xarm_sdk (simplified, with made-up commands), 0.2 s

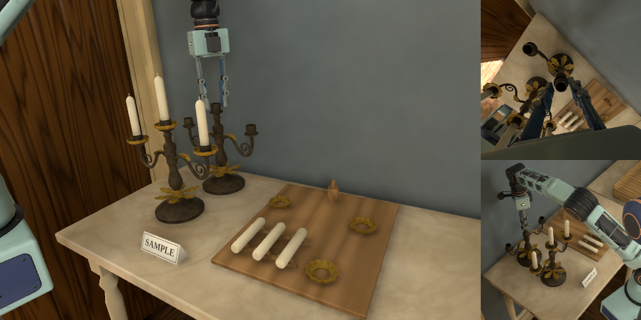R 613 180 265, 0 0 -100, 94 -33 0, 37. Camera 74 -523 428, 61 70 -37, 73 -68 -8
arm.set_servo_cartesian([612.7, 180.2, 264.6, 179.9, 0.1, 70.7])
arm.set_gripper_position(230)

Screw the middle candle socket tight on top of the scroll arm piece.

arm.set_servo_cartesian([612.8, 178.5, 264.4, 179.9, 0.0, 69.7])
